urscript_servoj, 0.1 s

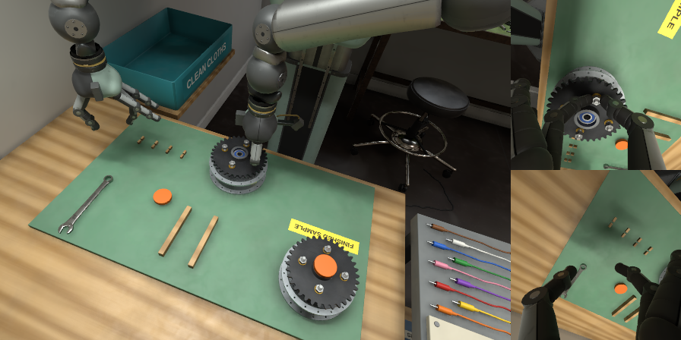R joints 115 64 -127 110 -74 6 3, 466 -391 145, -1 0 -100, -64 77 1, 58, tips 0 -39 145, 23 103 129, 0 37 146, -23 101 131. L joints 102 -1 -115 108 -63 5 32, 387 -51 100, -1 1 -100, 97 25 0, 8, tips 0 15 144, 23 -95 135, 0 -11 145, -23 -95 135. Torso joints 760. Base. Camera 869 65 626, -64 -15 -76, -34 94 10
servoj([2.0142, 1.1206, -2.2116, 1.9152, -1.2877, 0.0997, 0.0504]) # right
rq_move(138) # right
set_thumb([0.000, -0.039, 0.145]) # right
set_index([0.023, 0.103, 0.129]) # right
set_middle([0.000, 0.037, 0.146]) # right
set_ring([-0.023, 0.101, 0.131]) # right
servoj([1.7879, -0.0170, -2.0006, 1.8791, -1.0996, 0.0848, 0.5527]) # left
rq_move(238) # left
set_thumb([0.000, 0.015, 0.144]) # left
set_index([0.023, -0.095, 0.135]) # left
set_middle([0.000, -0.011, 0.145]) # left
set_ring([-0.023, -0.095, 0.135]) # left
set_torso([0.760])
set_base([0.000, 0.000, 0.0000])

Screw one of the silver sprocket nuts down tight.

servoj([2.0083, 1.1203, -2.2136, 1.9135, -1.2813, 0.0956, 0.0492]) # right
rq_move(137) # right
set_thumb([0.000, -0.038, 0.145]) # right
set_ring([-0.023, 0.103, 0.129]) # right
servoj([1.8364, -0.0404, -2.0588, 1.8878, -1.0196, 0.1077, 0.0531]) # left
rq_move(255) # left
set_thumb([0.000, 0.008, 0.141]) # left
set_index([0.023, -0.088, 0.139]) # left
set_middle([0.000, 0.000, 0.141]) # left
set_ring([-0.023, -0.088, 0.140]) # left
set_torso([0.763])
set_base([0.000, 0.000, 0.0002])
